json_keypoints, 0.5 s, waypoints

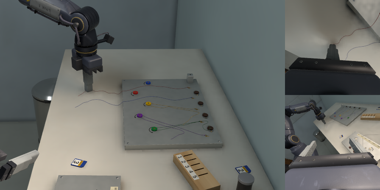R 437 -92 1013, 7 91 -42, 91 -23 -34, 110. L 383 442 812, 0 1 -100, 76 -65 0, 0. Camera 768 -530 1397, -18 84 -51, 97 22 3
{"right": {"points": [428.9, -200.2, 1062.9, 378.2, -76.6, 1035.1, 496.6, -106.5, 990.4]}, "left": {"points": [382.2, 441.6, 932.0, 390.3, 435.8, 812.0, 375.1, 448.7, 812.0]}}

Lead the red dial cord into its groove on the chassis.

{"right": {"points": [428.9, -199.6, 1063.0, 378.3, -76.0, 1035.2, 496.7, -105.9, 990.5]}, "left": {"points": [364.5, 418.1, 948.1, 384.1, 424.7, 829.5, 369.2, 438.3, 829.5]}}
